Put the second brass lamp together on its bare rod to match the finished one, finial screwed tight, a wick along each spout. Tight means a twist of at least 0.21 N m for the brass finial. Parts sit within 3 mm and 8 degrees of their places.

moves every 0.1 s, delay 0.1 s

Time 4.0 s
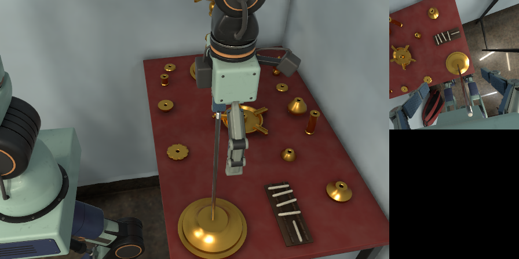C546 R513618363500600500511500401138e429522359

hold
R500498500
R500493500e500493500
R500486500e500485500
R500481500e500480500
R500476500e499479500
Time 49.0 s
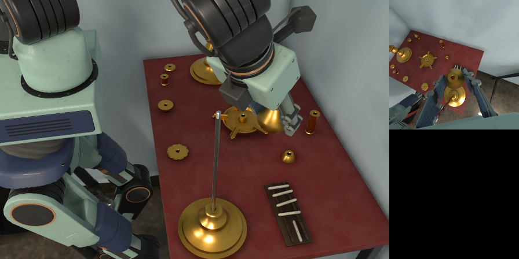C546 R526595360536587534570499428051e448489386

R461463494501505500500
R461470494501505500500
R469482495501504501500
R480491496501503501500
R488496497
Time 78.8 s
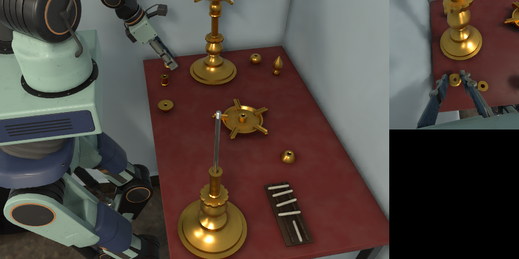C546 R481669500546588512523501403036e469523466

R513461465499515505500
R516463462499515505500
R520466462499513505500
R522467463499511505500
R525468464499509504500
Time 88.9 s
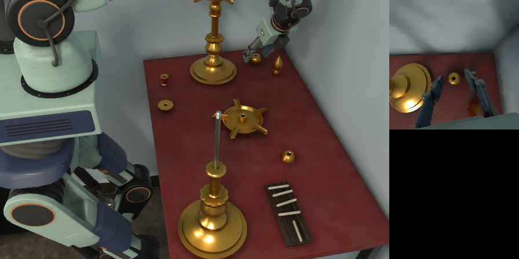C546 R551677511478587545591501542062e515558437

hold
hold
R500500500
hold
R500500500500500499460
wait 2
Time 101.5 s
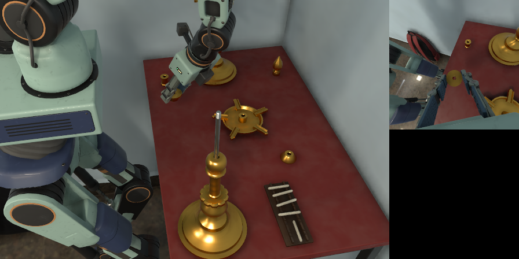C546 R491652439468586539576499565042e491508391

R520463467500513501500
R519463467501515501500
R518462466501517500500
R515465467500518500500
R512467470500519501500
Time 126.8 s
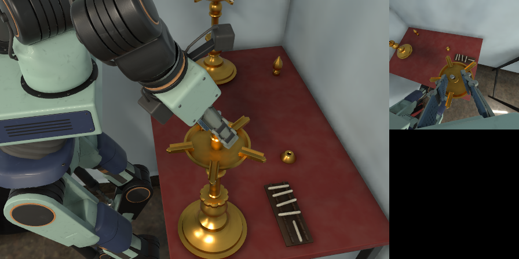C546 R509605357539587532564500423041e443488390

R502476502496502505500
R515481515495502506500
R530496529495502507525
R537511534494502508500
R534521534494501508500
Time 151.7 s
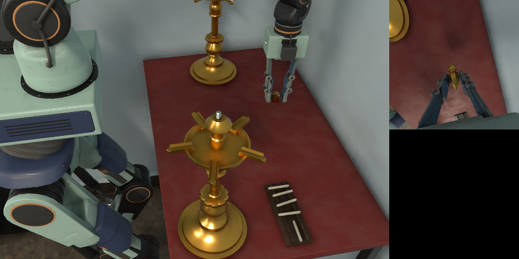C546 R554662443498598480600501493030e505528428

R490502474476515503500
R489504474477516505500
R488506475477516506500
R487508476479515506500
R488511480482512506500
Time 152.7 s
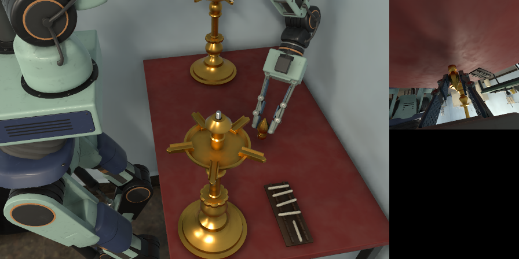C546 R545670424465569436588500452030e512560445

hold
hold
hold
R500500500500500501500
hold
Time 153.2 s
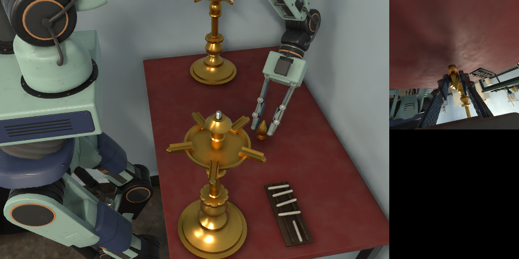C546 R545670424465569436588500452030e512560445

R500504500
R500508500
R500508500
R500505500500500500516
R500502500
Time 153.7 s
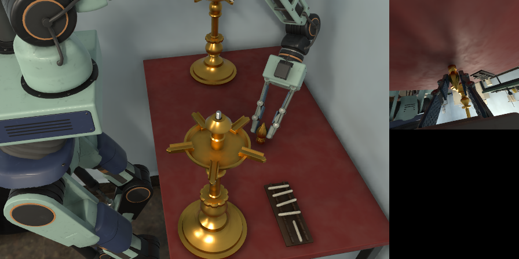C546 R545673424464568436588500452031e512563445

hold
hold
R500500500501500499500
R500500499505500497500
R500500499510500494500
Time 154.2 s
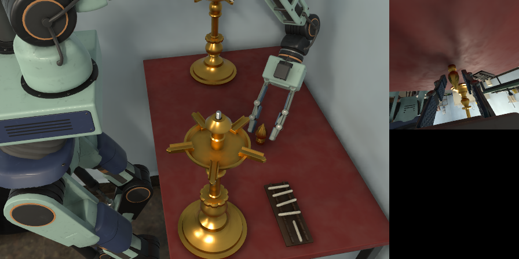C546 R545673424466571438588500452046e512561444

R499500498514500493500
R499500499516500492500
R499499498516500492500
R499499499516500492500
R499499499516501492500
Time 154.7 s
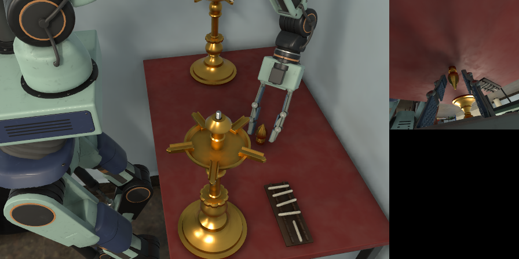C546 R544673423478589461588500452046e510540434

R499499498516501492500
R499499498515500492500
R499500499516500491500
R499499499515500492500
R500499498514500493500
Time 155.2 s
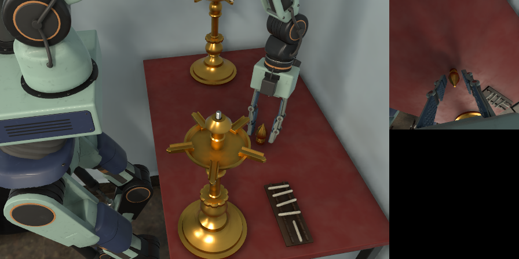C546 R544673422494599488588500452046e507527418

R500499499510500495500
R500499499506500497500
R499500500504500499500
R499500500503500499500
hold
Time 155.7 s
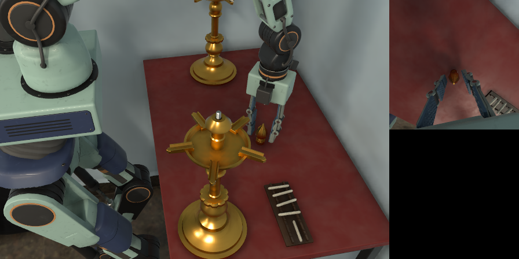C546 R544673422500600500588500452046e506524408

R500500500
hold
hold
R500501501
R500502501500500500469
hold
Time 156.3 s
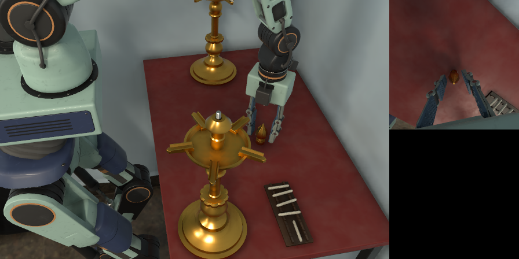C546 R544673422500600500588500452044e507524408

hold
hold
hold
hold
hold
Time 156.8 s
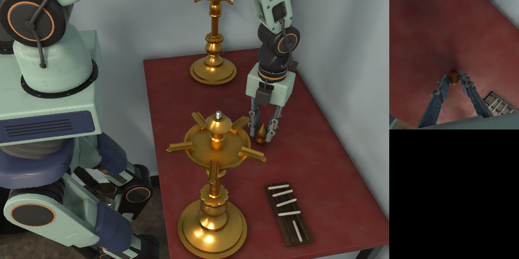C546 R544673422500600500588500452030e507524408

hold
R498482497500497501500
R495464493499494501500
R491454488499492500500
R486453483498490501500
R484454480498489502500
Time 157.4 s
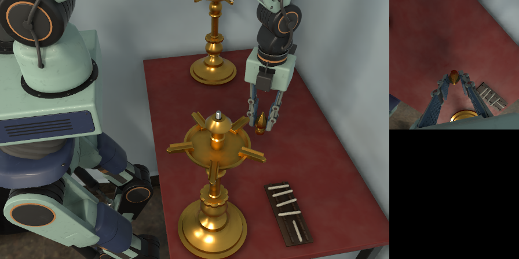C546 R540655417500600498593499463030e495511403

R483455477498489502500
R483456476498489501500
R482457476499488501500
R482456475499487501500
R483457473499486501500
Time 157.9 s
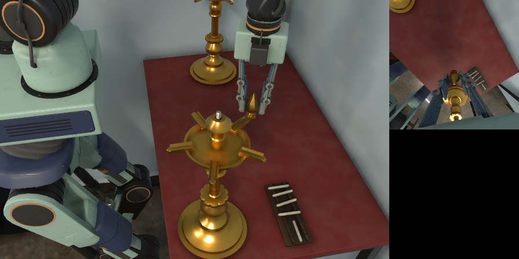C546 R529629403500600495599499487030e472496396

R484458473499486501500
R484458472500485501500
R485459471501484501500
R487460469501482501500
R489462469501482501500
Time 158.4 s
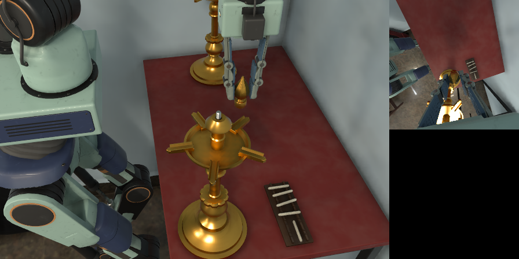C546 R521606387501600496598500518030e449488398

R490464468501482501500
R491466468501482501500
R490466467501482501500
R488466466501482501500
R487466466501482501500
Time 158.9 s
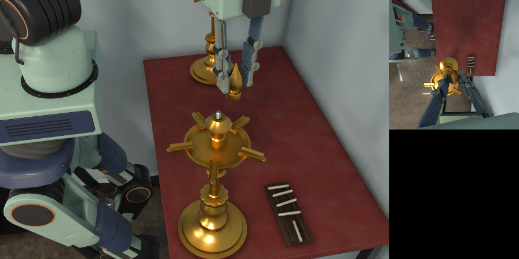C546 R515587369501600499587500549030e439487402

R487467467501482501500
R487470470500483501500
R491480479500488501500
R496491490500493501500
R499497496499496500500
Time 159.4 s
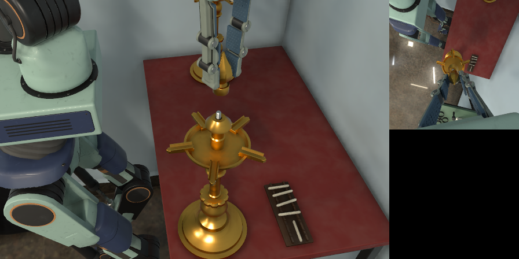C546 R510576358500600501574500567030e437487402

R499498497499497500500
hold
hold
R500499500
hold
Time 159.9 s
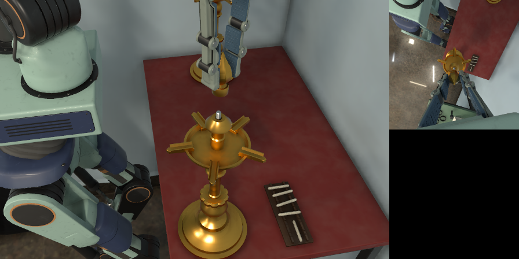C546 R510576357500600500572500569030e437487402

hold
hold
R500513501
R500525501
R500526501
R500518500
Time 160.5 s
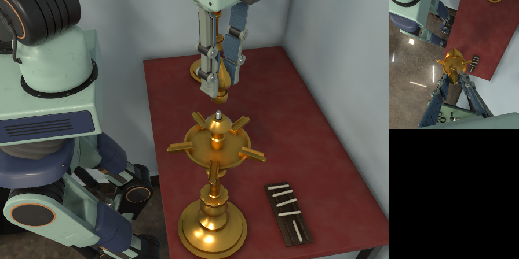C546 R510583358499600500572500569030e438487401

R500512500
R500509500500504500500
R500505500500523500500
R500502500500543500500
R501500500500553500500
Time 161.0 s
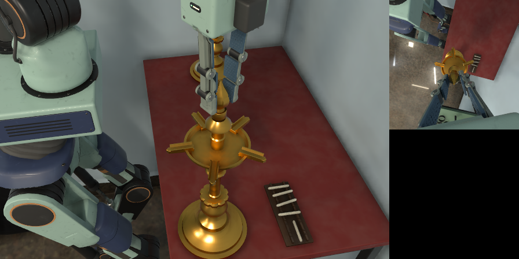C546 R510588358500600500591500541030e439487400

R500500500500554500500
R500500500500555500500
R500500500500555500500
R500500500500555500500
R500500500500555500500
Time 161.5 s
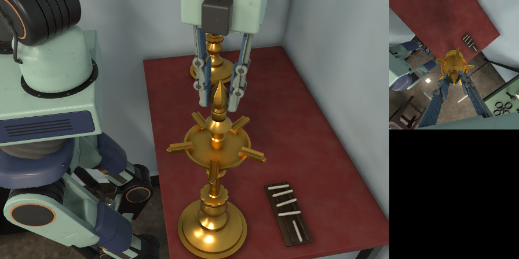C546 R510588358500600500588500453030e439487400

R500500500500555500500
R500500500500555500500
R500500500500555500500
R501500500500555500500
R501500500500555500500
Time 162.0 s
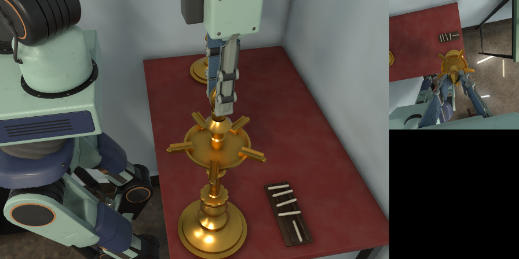C546 R510588358500600500493500400030e439487400

R500500500500554500500
R500500500500555500500
R500500500500555500500
R501500500500555500500
R501500500500555500500
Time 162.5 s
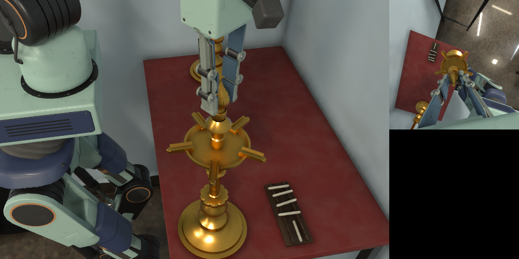C546 R510588358500600500416500445030e439487400

R501500500500555500500
R501500500500555500500
R501500500500555500500
R501500500500555500500
R501500500500555500500
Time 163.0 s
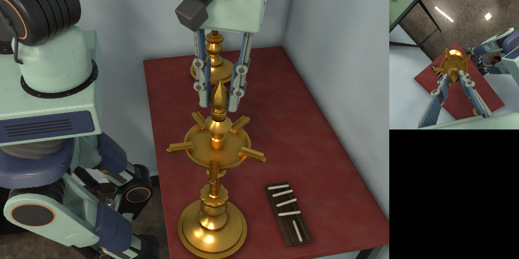C546 R510588358500600499415500553030e439487400

R501500500500554500500
R501500500500555500500
R501500500500555500500
R501500500500555500500
R501500500500551500500
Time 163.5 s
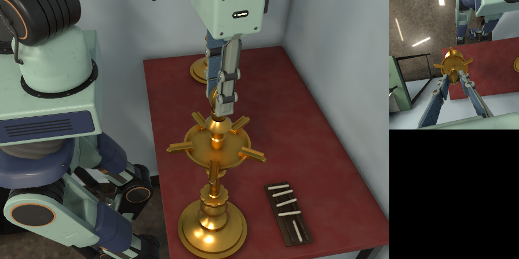C546 R510588358500600500501500600030e439487400

R501500500500532500500
R501500500500511500500
R501500500500502500500
hold
hold
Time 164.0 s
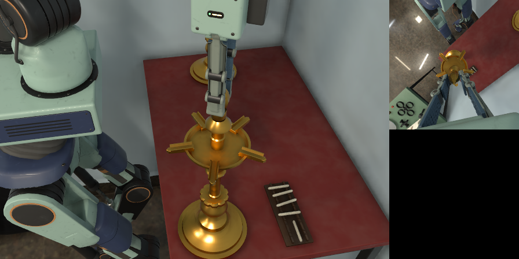C546 R510588358500600500530500595030e439487400

R501501500500500500514
R501501500500500500511
hold
R499500500
R499500500500496500500
